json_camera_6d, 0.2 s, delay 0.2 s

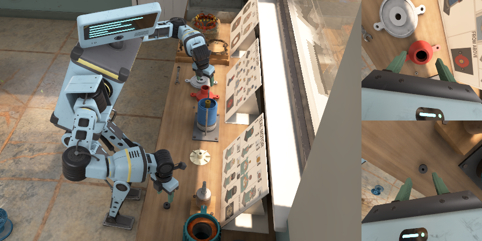R -64 303 1547, 0 73 69, 71 48 -51, 53. L 131 -212 2039, 15 57 80, 79 42 -45, 76. Base. Camera 1360, 0 -73 -68
{"right": {"position": [-0.064, 0.303, 1.547], "rotation": [0.700, -0.491, 0.519, 0.714, 0.480, -0.509], "gripper": 0.053}, "left": {"position": [0.131, -0.212, 2.039], "rotation": [0.600, -0.702, 0.384, 0.785, 0.423, -0.452], "gripper": 0.076}, "base": [0.000, 0.000, 0.000]}

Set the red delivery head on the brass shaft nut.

{"right": {"position": [-0.064, 0.303, 1.547], "rotation": [0.700, -0.490, 0.519, 0.714, 0.480, -0.509], "gripper": 0.053}, "left": {"position": [0.132, -0.178, 2.068], "rotation": [0.600, -0.701, 0.384, 0.785, 0.425, -0.451], "gripper": 0.076}, "base": [0.000, 0.000, 0.000]}
